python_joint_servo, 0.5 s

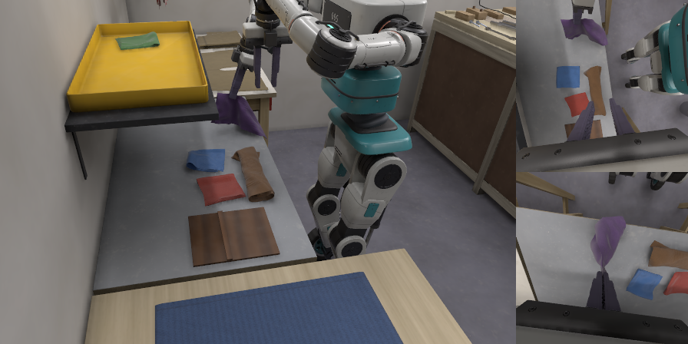R joints 96 53 -108 129 -114 74 81, 428 -201 154, 33 0 -94, 2 100 0, 2. L joints 98 33 -75 111 104 -101 -10, 380 94 313, 0 -7 -100, -100 2 0, 36. Torso joints 403. Base. Camera 657 1172 756, -19 -80 -56, -97 22 1
right.servo_j([1.678, 0.933, -1.877, 2.246, -1.996, 1.288, 1.415])
right.gripper.move(0.002)
left.servo_j([1.707, 0.573, -1.313, 1.944, 1.820, -1.768, -0.171])
left.gripper.move(0.036)
torso.move(0.403)
base.move(0.000, 0.000, 0.000)

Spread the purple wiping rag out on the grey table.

right.servo_j([1.668, 0.899, -1.912, 2.153, -2.134, 1.205, 1.421])
right.gripper.move(0.000)
left.servo_j([1.712, 0.571, -1.309, 1.940, 1.826, -1.773, -0.171])
torso.move(0.400)
